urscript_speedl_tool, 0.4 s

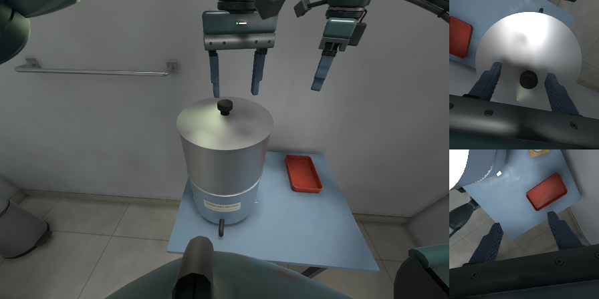R 230 154 419, -1 100 0, 45 1 89, 68. L 22 138 326, 1 100 -1, -99 1 -13, 66. Base. Camera 1251, 0 68 73, 100 0 0

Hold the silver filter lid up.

speedl(in_tool([0.000, 0.000, 0.000, 0.00, 0.00, 0.00]), a=5) # right
rq_move(97) # right
speedl(in_tool([0.000, 0.000, 0.000, 0.00, 0.00, 0.00]), a=5) # left
rq_move(102) # left
set_base([0.071, -0.030, 0.137])
